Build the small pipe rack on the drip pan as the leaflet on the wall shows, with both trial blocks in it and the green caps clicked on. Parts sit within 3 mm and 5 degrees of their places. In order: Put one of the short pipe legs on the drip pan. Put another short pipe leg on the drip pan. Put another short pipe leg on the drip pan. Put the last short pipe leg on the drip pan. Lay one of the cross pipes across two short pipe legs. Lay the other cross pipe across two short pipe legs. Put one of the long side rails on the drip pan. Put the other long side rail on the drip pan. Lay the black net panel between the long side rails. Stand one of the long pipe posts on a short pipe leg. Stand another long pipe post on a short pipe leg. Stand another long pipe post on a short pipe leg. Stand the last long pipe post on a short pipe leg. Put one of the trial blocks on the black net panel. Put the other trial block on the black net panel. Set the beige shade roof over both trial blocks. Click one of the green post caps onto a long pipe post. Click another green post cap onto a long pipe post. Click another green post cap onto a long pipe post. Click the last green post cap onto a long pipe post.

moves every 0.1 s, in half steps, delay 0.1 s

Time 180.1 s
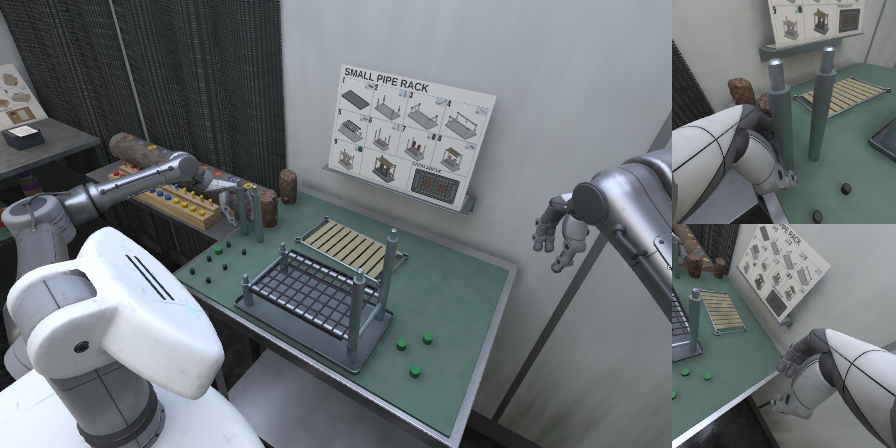C537 R594602369500600499506501600035t514525634i526577636m506576635r489543571e596588264 L437671478533588465428500431034t514474634i525424635m507424635r489457571e347628409

Lt500498500i500501500m500501500
Lt501495500i500505500m500505500
hold
Lt501496500i500505500m500505500
Lt501496500i500505500m500505500
Li500505500m500505500
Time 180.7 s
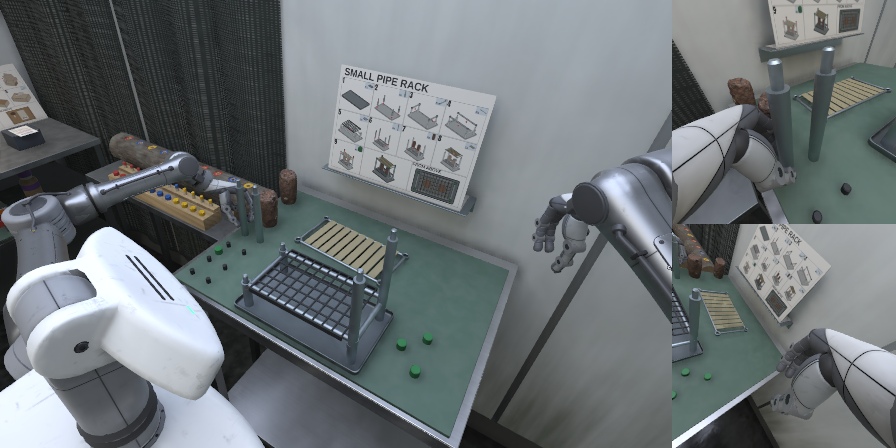C537 R594602369500600499506501600035t514525634i526577636m506576635r489543571e596588264 L437671478533588465428500431024t515469634i525430635m507429635r489457571e347628409

Lt501496500i500505500m500505500
Lt500501500i500505500m500505500
Li500505500m500505500
Lt500496499i500501499m500501499
Lt501489498i499501499m500501499r500500498
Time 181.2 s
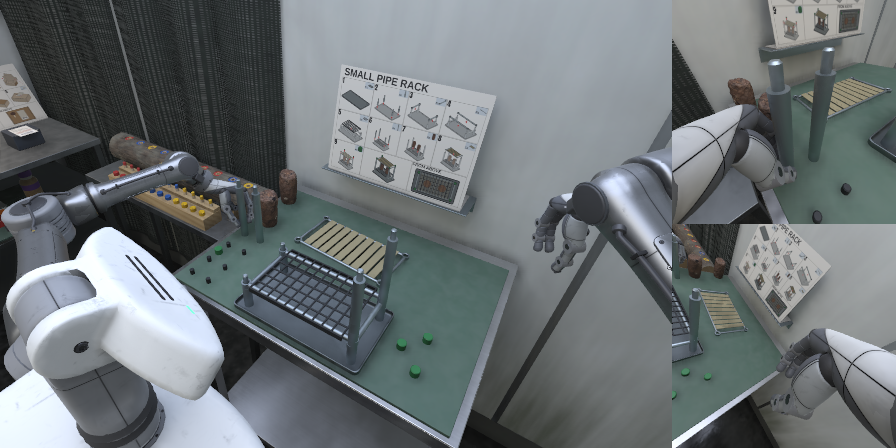C537 R594602369500600499506501600035t514525634i526577636m506576635r489543571e596588264 L437670478533588465428500431018t515470634i526437636m507435636r489457571e347628409

Lt502483495i499503498m500503497r500500497
Lt502484495i499506498m500506497r500500497
Lt501486496i499507498m500507497r500500497
Lt501488497i499508498m499508497r500500497
Lt501488497r500500497
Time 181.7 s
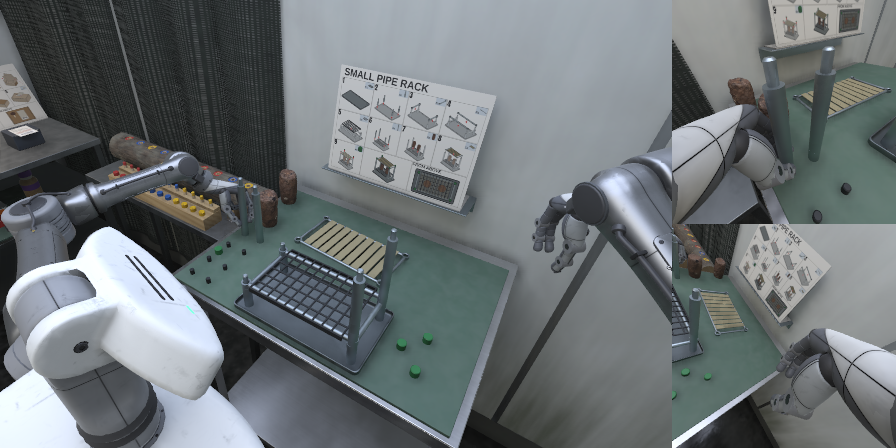C537 R594602369500600499506501600035t514525634i526577636m506576635r489543571e596588264 L437671478533588465428500431015t516465634i526435635m507434635r489457567e347628409

Lt501487496r500500497
L498494498t501486496i499506498r500499497
L498478498t501486496r500499497
L500458498t501486496r500499497
L500434498t501486496r500499498e505472505
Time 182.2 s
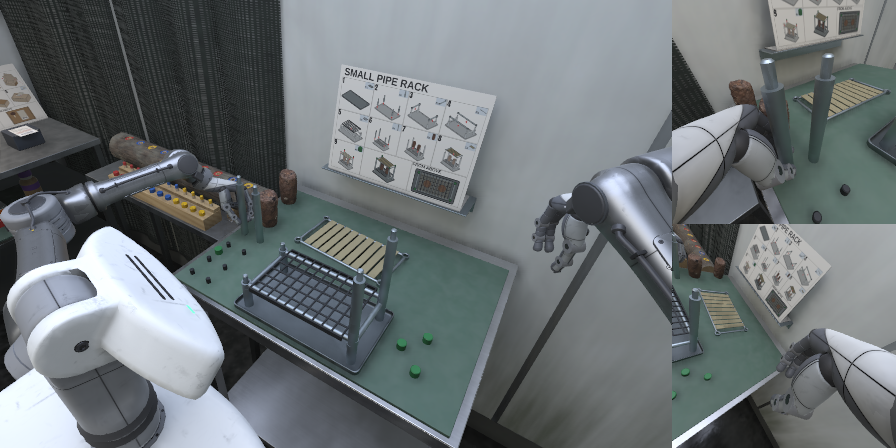C537 R594602369500600499506501600035t514525634i526577636m506576635r489543571e596588264 L437668478533588465428500431014t516466634i526436635m506434635r489456563e347627409

L499416496t501486496e505462507
L498404489t501487496r500498499
L500396482t501487496
L501396469t501487496
L503402460500500500500t501487496
